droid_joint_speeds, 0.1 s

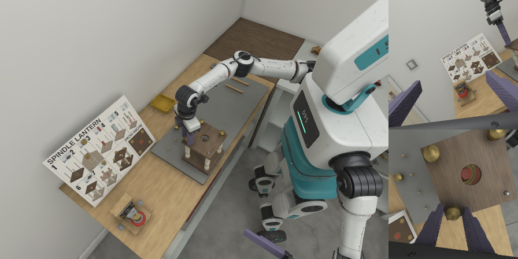R joints 99 3 -91 51 -82 95 -161, 570 -29 202, 0 0 -100, -48 88 0, 38. L joints -10 35 58 116 108 -75 114, 418 418 315, 83 -55 -7, -53 -75 -40, 128. Torso joints 397. Base. Camera 553 500 1012, -1 -58 -82, -100 0 2

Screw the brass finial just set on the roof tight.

[0.00, 0.02, 0.01, 0.02, 0.00, -0.01, -0.03, 0.86, 0.00, 0.00, 0.00, 0.00, 0.00, 0.00, 0.00, 0.00, 0.000, 0.000, 0.000, 0.00]
